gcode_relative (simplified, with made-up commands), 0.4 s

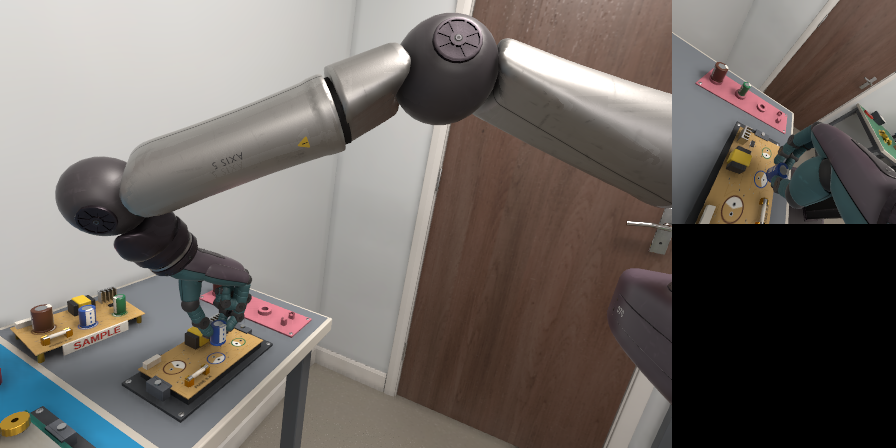R 647 39 76, -8 -6 -100, -34 -94 8, 13, tips 15 33 124, 23 60 126, 5 61 125, -10 42 56, -22 42 51. Camera 388 404 358, 26 -93 -26, -95 -30 12

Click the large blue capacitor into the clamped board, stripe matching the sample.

G91 G1 X0.6 Y0.4 Z-1.2 A0.0 B0.0 C0.0 S0.0
M100 (thumb) -1.1 -3.6 1.3
M100 (index) 1.0 0.5 0.4
M100 (middle) -0.4 0.9 0.0
M100 (ring) 0.2 1.2 -0.2
